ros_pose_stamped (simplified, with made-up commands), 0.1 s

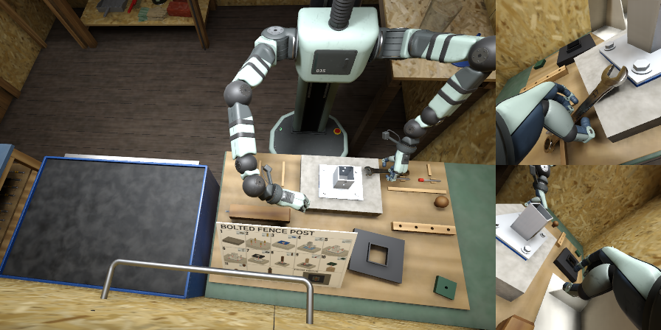R 637 -92 191, 6 33 -94, 15 93 34, 15, tips 13 20 105, 13 59 106, 6 37 62, -8 34 56. L 444 237 58, 2 -35 -93, -98 -19 5, 19, tips 13 -17 91, 14 -62 92, 6 -37 62, -9 -34 55. Base. Camera 889 -161 1136, -38 -12 -92, -10 99 -9
right_pose: {position: {x: 0.6373, y: -0.0923, z: 0.1914}, orientation: {x: 0.080, y: 0.982, z: 0.170, w: 0.017}}
right_gripper: {position: 0.0154}
right_thumb: {thumb_x: 0.0129, thumb_y: 0.0198, thumb_z: 0.1046}
right_index: {index_x: 0.0127, index_y: 0.0587, index_z: 0.1056}
right_middle: {middle_x: 0.0055, middle_y: 0.0370, middle_z: 0.0621}
right_ring: {ring_x: -0.0084, ring_y: 0.0340, ring_z: 0.0559}
left_pose: {position: {x: 0.4442, y: 0.2373, z: 0.0583}, orientation: {x: 0.762, y: -0.621, z: 0.121, w: 0.134}}
left_gripper: {position: 0.0194}
left_thumb: {thumb_x: 0.0135, thumb_y: -0.0172, thumb_z: 0.0911}
left_index: {index_x: 0.0138, index_y: -0.0617, index_z: 0.0917}
left_middle: {middle_x: 0.0055, middle_y: -0.0365, middle_z: 0.0625}
left_ring: {ring_x: -0.0085, ring_y: -0.0338, ring_z: 0.0554}
base: {forward: 0.0000, left: 0.0000, turn_left: 0.000}

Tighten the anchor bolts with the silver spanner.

right_pose: {position: {x: 0.6375, y: -0.0922, z: 0.1912}, orientation: {x: 0.080, y: 0.982, z: 0.170, w: 0.016}}
right_thumb: {thumb_x: 0.0128, thumb_y: 0.0199, thumb_z: 0.1046}
right_index: {index_x: 0.0126, index_y: 0.0593, index_z: 0.1055}
right_middle: {middle_x: 0.0055, middle_y: 0.0370, middle_z: 0.0623}
right_ring: {ring_x: -0.0084, ring_y: 0.0342, ring_z: 0.0556}
left_pose: {position: {x: 0.4442, y: 0.2374, z: 0.0584}, orientation: {x: 0.763, y: -0.621, z: 0.121, w: 0.134}}
left_gripper: {position: 0.0120}
left_thumb: {thumb_x: 0.0145, thumb_y: -0.0222, thumb_z: 0.0901}
left_index: {index_x: 0.0138, index_y: -0.0571, index_z: 0.0917}
left_middle: {middle_x: 0.0055, middle_y: -0.0365, middle_z: 0.0626}
left_ring: {ring_x: -0.0085, ring_y: -0.0338, ring_z: 0.0559}
base: {forward: -0.0001, left: 0.0000, turn_left: 0.000}
